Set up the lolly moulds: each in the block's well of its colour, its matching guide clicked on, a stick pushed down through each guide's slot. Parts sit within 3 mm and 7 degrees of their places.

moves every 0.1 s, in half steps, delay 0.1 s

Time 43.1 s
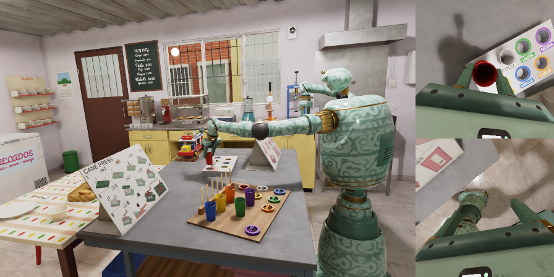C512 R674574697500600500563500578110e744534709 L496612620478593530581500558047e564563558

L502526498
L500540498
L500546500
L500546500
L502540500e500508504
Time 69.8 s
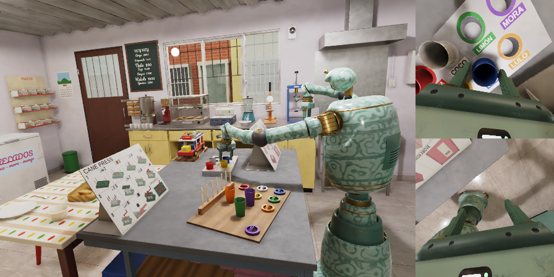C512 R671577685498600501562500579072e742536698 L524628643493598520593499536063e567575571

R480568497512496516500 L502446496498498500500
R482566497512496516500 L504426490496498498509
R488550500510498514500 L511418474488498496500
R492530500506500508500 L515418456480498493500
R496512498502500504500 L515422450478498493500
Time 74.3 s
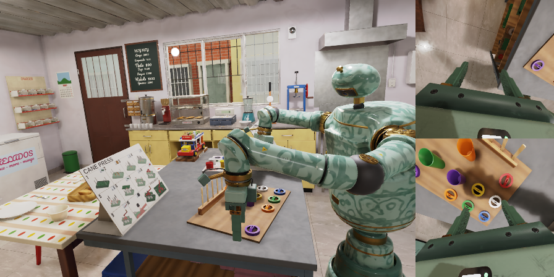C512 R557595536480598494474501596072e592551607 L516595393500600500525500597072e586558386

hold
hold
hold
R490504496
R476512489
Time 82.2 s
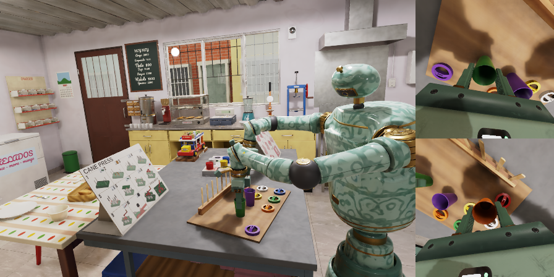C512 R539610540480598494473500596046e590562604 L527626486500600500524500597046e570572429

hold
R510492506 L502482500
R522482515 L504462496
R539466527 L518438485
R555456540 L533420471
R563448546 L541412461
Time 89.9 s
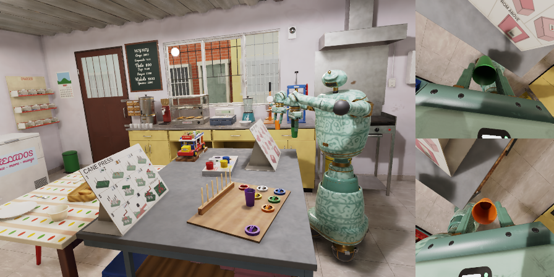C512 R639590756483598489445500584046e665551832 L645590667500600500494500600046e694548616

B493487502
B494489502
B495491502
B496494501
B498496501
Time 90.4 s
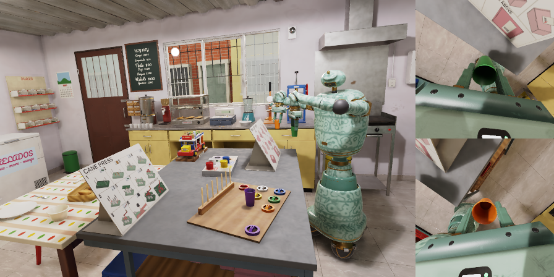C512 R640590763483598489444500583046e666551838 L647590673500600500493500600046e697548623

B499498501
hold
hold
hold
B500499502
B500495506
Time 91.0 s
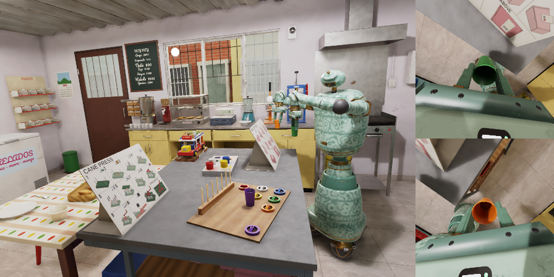C512 R641589764483598489444500583046e666551839 L648590674500600500493500600046e697548624

B500490511
B501484516
B502479522
B502475528
B502471533
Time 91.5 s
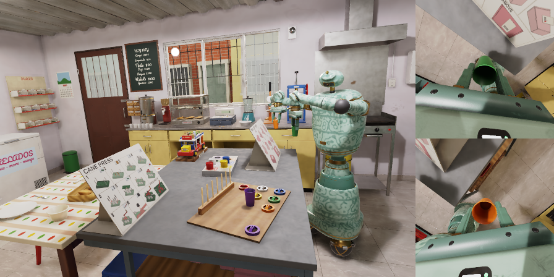C512 R637589764483598488440500580046e658551841 L648590675500600500488500599046e701548628

B502466537
B503462542
B503458546
B504454550
B504451554
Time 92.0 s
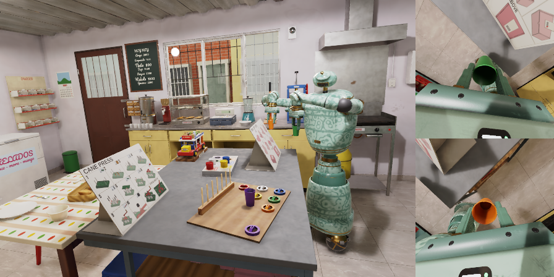C512 R626589764485598485429500570046e636551843 L651590677500600500473500596046e710548638

B505449557
B505446559
B505443562
B506442564
B506441565
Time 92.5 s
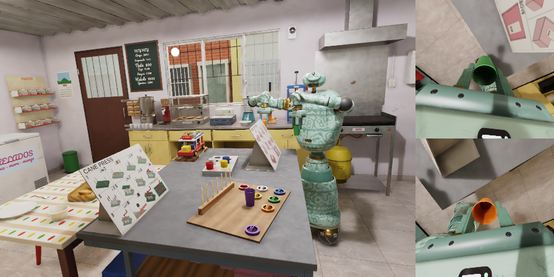C512 R611589760489598483415500552046e602551839 L654590681500600500452500588046e720548656

B506440566
B506439568
B506439568
B506439567
B506439566
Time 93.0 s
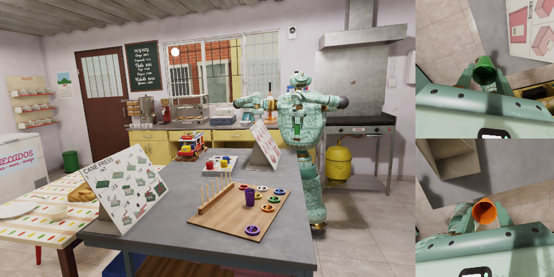C512 R595589751494598480404500529046e566551825 L657590686500600500431500573046e727548679

B506441565
B506443563
B505445561
B505447558
B505449556
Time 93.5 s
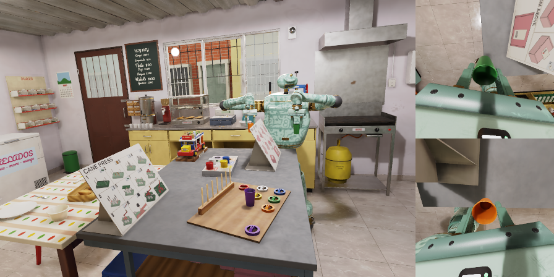C512 R581590739499598479400500504046e535551804 L657590691500600500415500553046e727548702

B504452552
B504456548
B503460544
B503464540
B502468535
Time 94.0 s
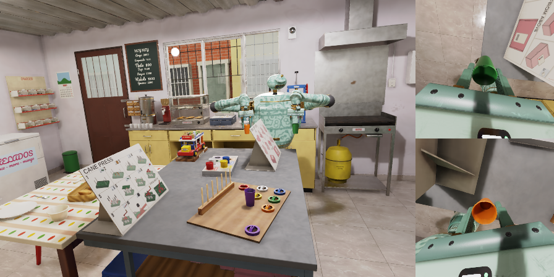C512 R573590728503598480401500485046e515551783 L657590696500600500407500536046e724548720

B502473530
B501477525
B501482520
B501487515
B501492509
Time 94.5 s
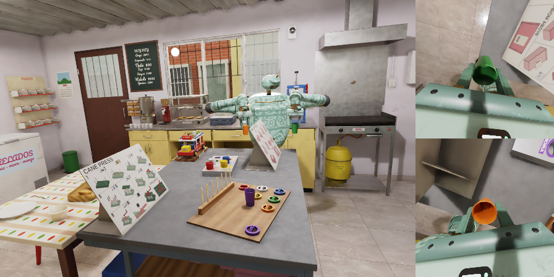C512 R569590721505598480403500474046e506551769 L657590698500600500403500525046e720548729

hold
hold
hold
R492504490
R481510473
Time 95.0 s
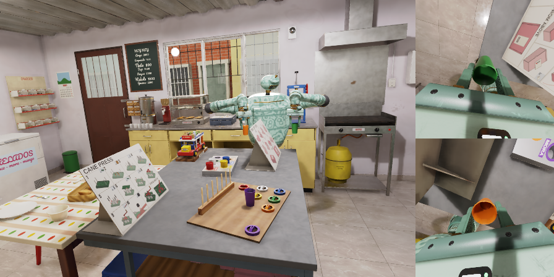C512 R569589720505598480404500472046e505551767 L657590698500600500403500524046e720548730

R467518453
R456524435
R448528424
R446528420
R446530418
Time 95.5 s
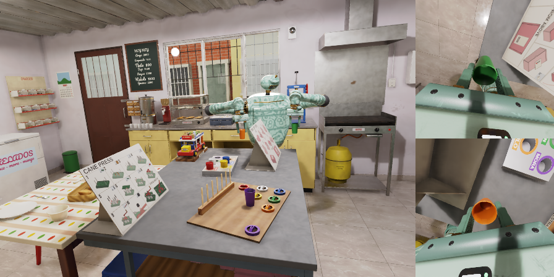C512 R559595705506598481404500472046e505555765 L657590698500600500403500524046e720548730

R446530418
R444530418498500500500
R444530418
R444530418
R446528418
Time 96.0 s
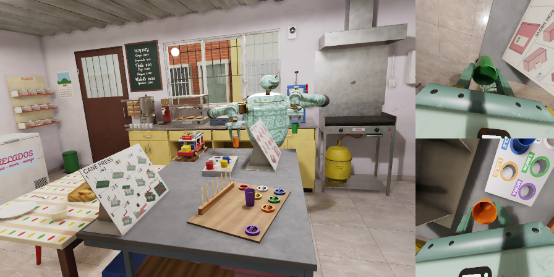C512 R544604683506598481404501472046e511561758 L657590698500600500403500524046e720548730

R448528420
R452526425
R464520443
R477510465
R488502484
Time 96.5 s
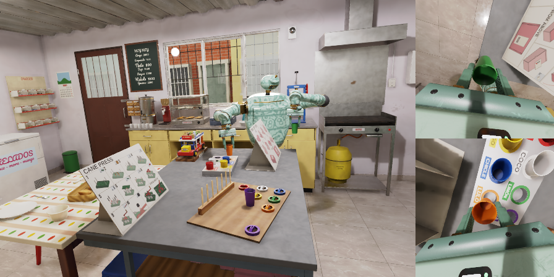C512 R531612663506598482404501472046e523564745 L657590698500600500403500524046e720548730

hold
R500498500
hold
hold
hold
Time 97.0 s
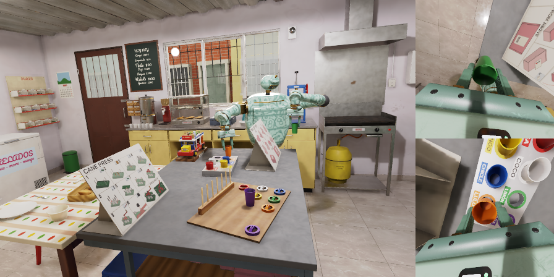C512 R530612660506598481404500472046e525564743 L657590698500600500403500524046e720548730

R498504504
R496512508
R498528506
R500542502
R500546500
R500538500
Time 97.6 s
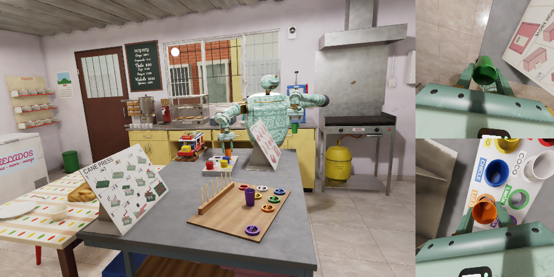C512 R529618661506598481404500472046e525568745 L657590698500600500403500524046e720548730

R502528502
R500518502
R500508502
hold
hold
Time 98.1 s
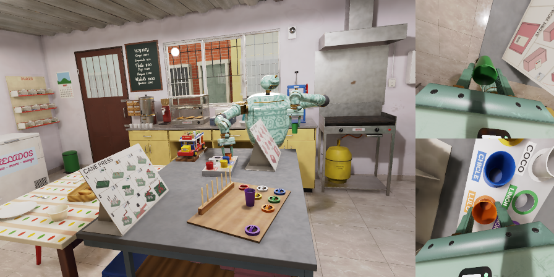C512 R529626661506598480404500472046e525571745 L657590698500600500403500524046e720548730

R500498502500500500517 L514494506
R500496502 L530490513
R500486502 L553482524
R502468502 L575476532
R504442506502500500500 L589472539
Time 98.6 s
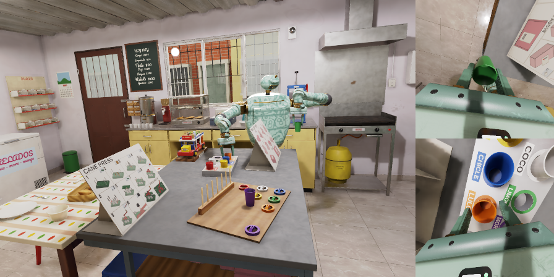C512 R529624661506598481404500472063e525570745 L665587702500600500403500524046e726546733

R504424514 L591470541
R509416530506500502500e480456513 L591470539e572492554
R513418548510500502500 L591470539e568496558
R514420556512500502500 L589472539
R516420556514500502500 L583472534
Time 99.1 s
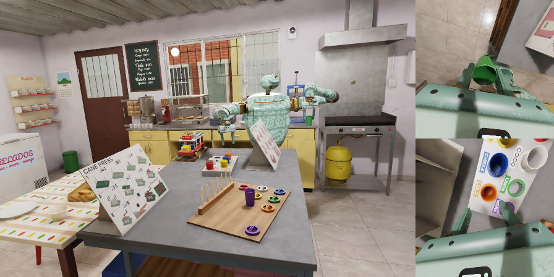C512 R531603669504599485404500472063e520561748 L690579713499600500403499524046e747544748

R516420556514500504500 L561480526
R516420556514500504500 L540488517
R514424554514500502500 L520492509
R513430550512500502500
R511448538508500502500
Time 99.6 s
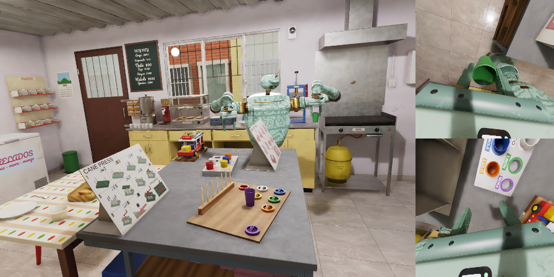C512 R535581684501600496404500473063e516549752 L702575718499600500403499524046e756543760

R507466524506500500500
R504484512
hold
hold
hold
hold
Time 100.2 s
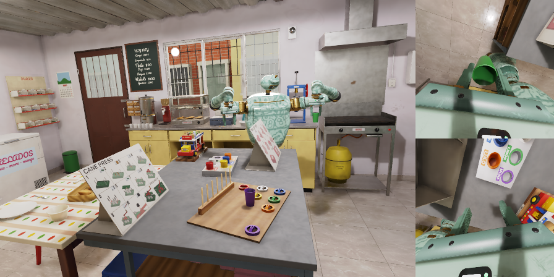C512 R537575689500600500404500473063e516543754 L702575718500600501403499524046e756542760

B499498498
B496493492
B492487483
B487481473
B483475465
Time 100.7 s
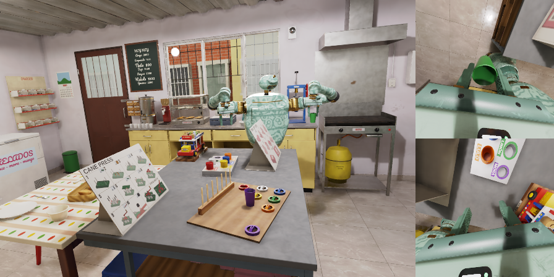C512 R528575694500600500403500476063e511543759 L694575718499600501404499527046e751542758

B480470458
B477466452
B474463448
B473461445
L500498504 B472460443
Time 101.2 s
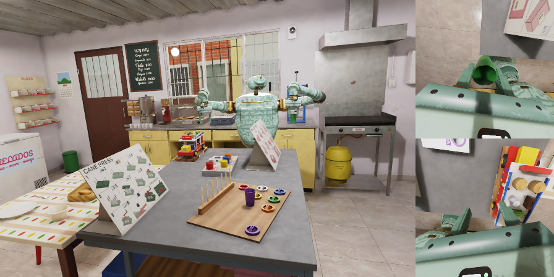C512 R489575729500600500400500494063e486543793 L657575722500600501410499544046e722542752

B472460444
B473461445
B475463448
B477467453
B480471459
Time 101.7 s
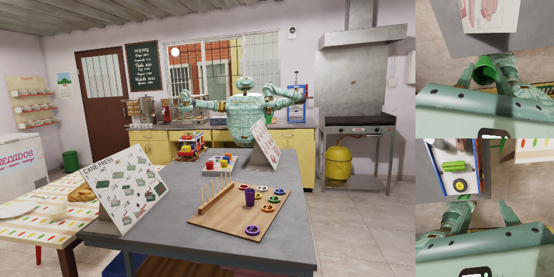C512 R452575778500600500401500515063e462543842 L615575736500600501421500562046e685542751

B484476466
B488481474
B492488483
B496494492
B501499494
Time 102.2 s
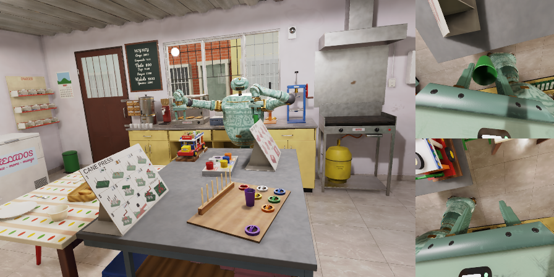C512 R438575804500600499403500525063e454543871 L596575746500600501428500570046e664542754

B505502488
B509503476
B512504465
B515504455
B519505447
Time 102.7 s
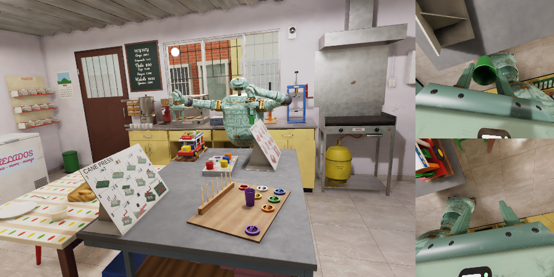C512 R432575813500600500406500533063e453543877 L584575742500600501434499576046e655542746

B521506441
B522506436
B524506432
B525506431
B524506432
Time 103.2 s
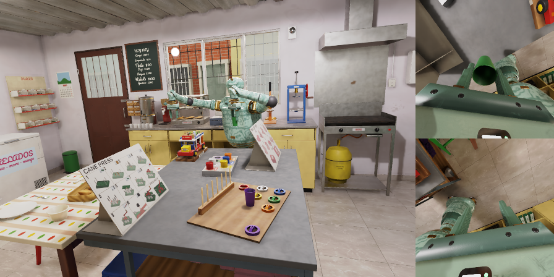C512 R418575841500600500417500555063e454543898 L548575735500600501455499589046e620542723

B523506433
B522506437
B520506443
B517505451
R502498500 B514504460
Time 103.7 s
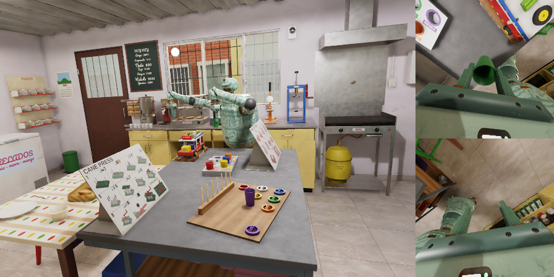C512 R412575871500600500432500573063e460543918 L512575737500600501477499597046e578542708

B511503470
B507502480
B503501490
hold
hold
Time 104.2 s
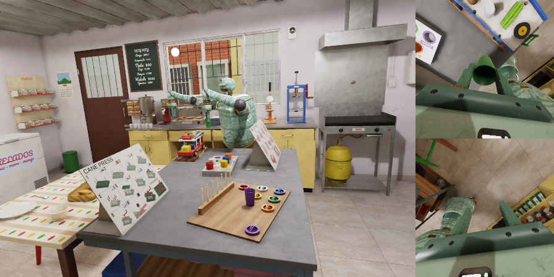C512 R411575882500600500439500579063e464543926 L500575740501600501485499599046e559542705

hold
hold
L500504486
L503508468
L506514440
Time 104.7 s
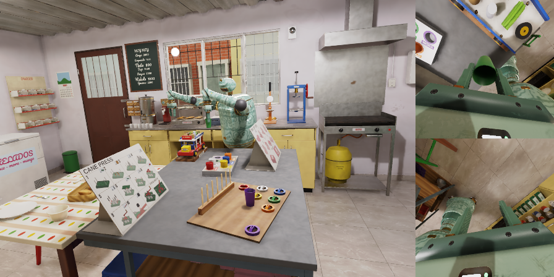C512 R411575882500600500438500579063e464543926 L500576738500600501485499599046e560543705

L506522418
L507524406
L507526402
L505526400
L505526400498500502500
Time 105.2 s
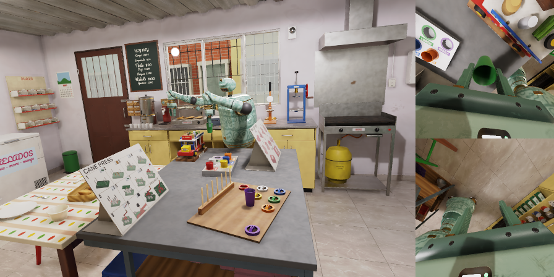C512 R411575882500600500438500579063e464543926 L502582714501600501485499599046e569549703

L507526402
L507526400
L505526400
L505528402
L505526402
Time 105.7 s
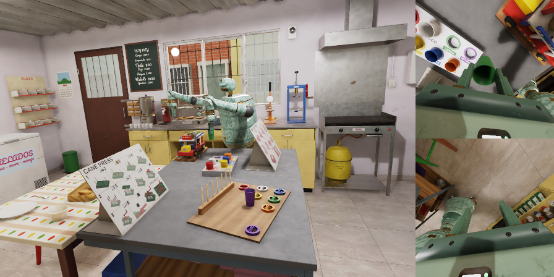C512 R411575882500600500438500579063e464543926 L505590686500600501485499599046e572555702

L505528402
L503532404
L503540410
L502560430
L501574454
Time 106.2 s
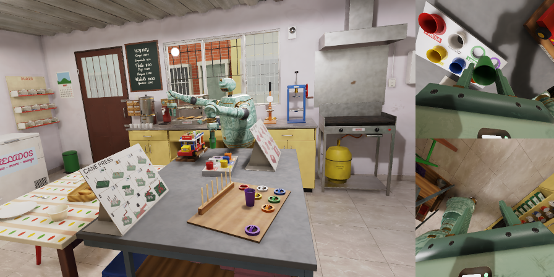C512 R411575882500600500438500579063e464543926 L506600661501600502485498599046e563558703

L501560476
L498540492
L498520500
hold
hold
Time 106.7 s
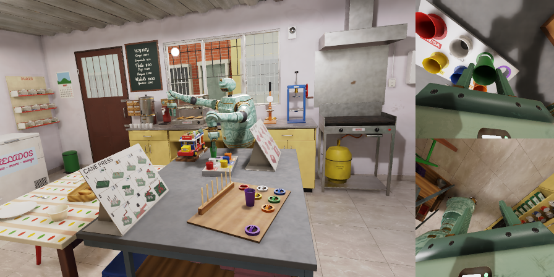C512 R411575882500600500438500579063e464543926 L507612656500600501486500599046e560563704

hold
L504504502
L510510504
L512514506
L510516506
L506530502
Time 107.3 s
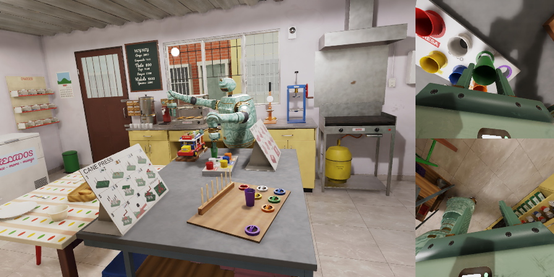C512 R411575882500600500438500579063e464543926 L508614657500600500486500599046e563564703

L502542500
L500546500
L500540502
L502528502
L502516500
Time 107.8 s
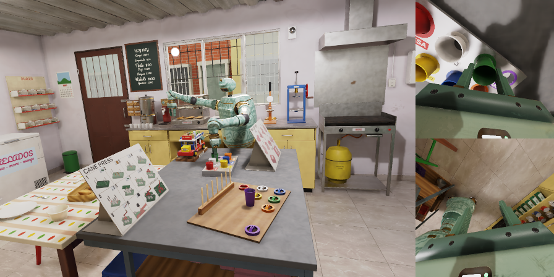C512 R411575882500600500438500579063e464543926 L509625657501600500486500599046e564568703

L500508500
hold
hold
R510500488500504500513 L500500500500500502517
R523500475500510500500 L500498500
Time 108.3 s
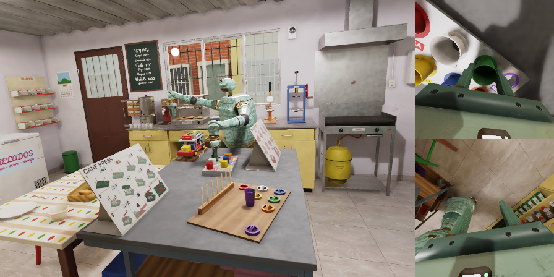C512 R411575882500600500438500579063e464543926 L509627657501600500486500599046e564569704

R539500455500516500500 L502484500
R554500440500522500500 L502460502
R562502430500526500500 L500430506
R566502426500526498500 L496408510
R566502426500528498500 L487404528
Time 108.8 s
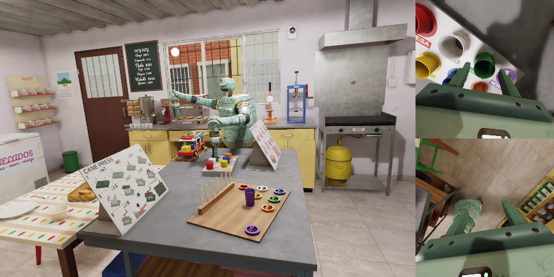C512 R423576868499600500453500588076e464540925 L509619658500600500486500599063e565566703

R564502424500528498500 L477410549500500498509
R564502424498528500500 L468426569500502498500
R566502424498528500500 L460444583
R566502424500528498500 L455458591
R564500424500526498500e494478446 L453464595502502500500
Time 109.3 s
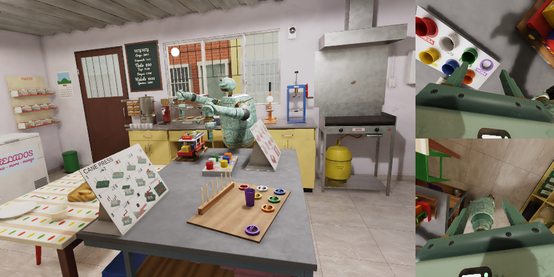C512 R441577847499600500478500598076e463533915 L501597672500600499486501599072e564559703

R562502428500526500500 L453466597
R558502434498524500500 L453466597502502500500
R545500449498518500500 L453466597
R529500469500512498500 L453466597502502500500
R512500486 L453466597
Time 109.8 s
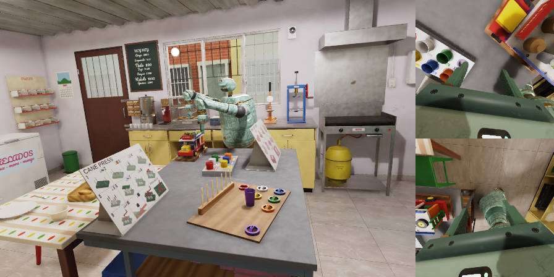C512 R456577829499600501501499600076e463526901 L488587697499600499488500599072e556554705

R502498498498500500500 L453466595500502500500
R500498502 L453464595500504500500
L455464595
L455466591
L458472585502502500500
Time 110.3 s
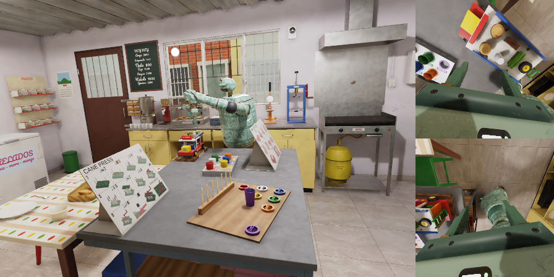C512 R458577827500600500503500600076e463525899 L474578723499600499490501599072e541545711

L472494559
L487514530
L496516510
hold
hold
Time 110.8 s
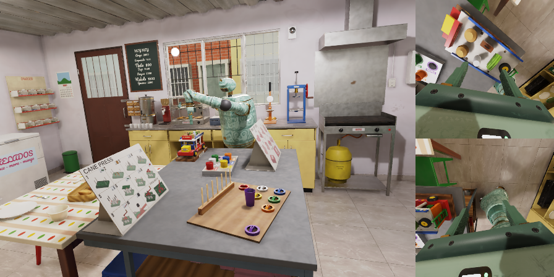C512 R458577827500600500503500600076e463525899 L467577737500600500491500600072e533542717

hold
B499500499
B496502498
B492504497
B488505495
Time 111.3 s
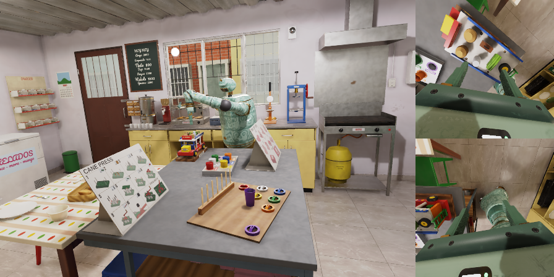C512 R458577827500600500503500600076e464525899 L467577737500600500491500600072e534542717

B483507494
B479509492
B475511490
B471513488
B468515487
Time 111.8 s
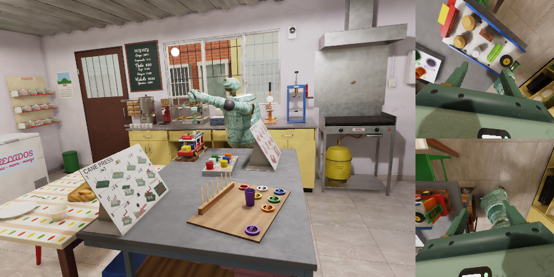C512 R469577830500600500506500600076e476525902 L475577739500600500494500600072e541542718

B464516486
B461518484
B458519482
B455521481
B451522481
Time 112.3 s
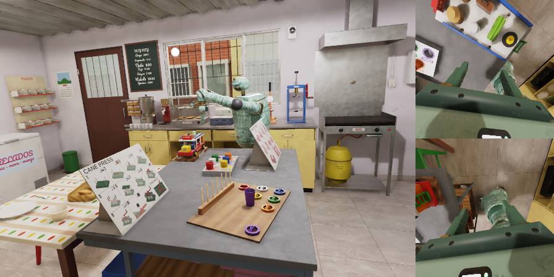C512 R491577834500600500512500599076e502525906 L492577743500600500500500600072e556542718

B449523480
B447524479
B445525477
B443526477
B442527477
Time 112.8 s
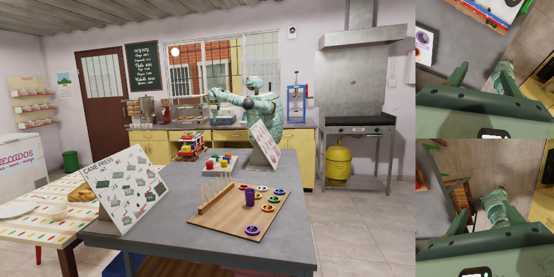C512 R522577838500600500520500598076e539525908 L515577748500600500508500600072e578542717

B441528476
B440528475
B439528475
B439528475
B439528475
